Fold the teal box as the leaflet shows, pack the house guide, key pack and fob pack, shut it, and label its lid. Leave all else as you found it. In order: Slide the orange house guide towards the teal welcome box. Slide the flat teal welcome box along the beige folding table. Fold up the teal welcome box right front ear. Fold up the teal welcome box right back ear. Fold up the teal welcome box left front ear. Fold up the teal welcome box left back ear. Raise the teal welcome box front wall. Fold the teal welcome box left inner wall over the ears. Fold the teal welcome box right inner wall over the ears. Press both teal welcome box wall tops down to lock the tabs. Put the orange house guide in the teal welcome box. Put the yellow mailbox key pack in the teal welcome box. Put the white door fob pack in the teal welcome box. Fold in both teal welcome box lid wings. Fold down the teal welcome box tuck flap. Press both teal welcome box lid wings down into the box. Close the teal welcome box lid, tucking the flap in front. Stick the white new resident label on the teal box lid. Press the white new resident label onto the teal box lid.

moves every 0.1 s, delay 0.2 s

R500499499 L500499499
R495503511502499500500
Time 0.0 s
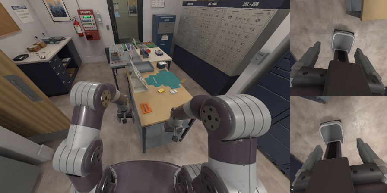C544 R543657323500600499600500497094e546544282 L468661351500600499600500498094e461552306

R487510531505497501460
R481514544508496501460
R479515548509495501485
R479514548509495502500
R479514548509495502500
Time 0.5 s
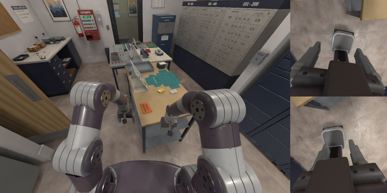C544 R538662336499600506600500501054e544547290 L468661351500600499600500498094e461552306

R479514548509495502500
R480515548509495501500
R480515548509496501500
R479514548509496502500
R479514549509495502500
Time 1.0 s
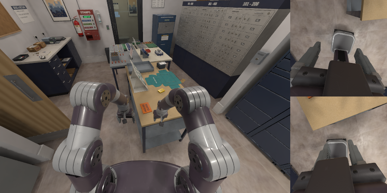C544 R527670362496598520599501510049e539558307 L468661351500600499600500498094e461551306

R480514549510495502500
R480514548510495502500
R479514548510495501500
R479514548509495501500
R480514548509495502500
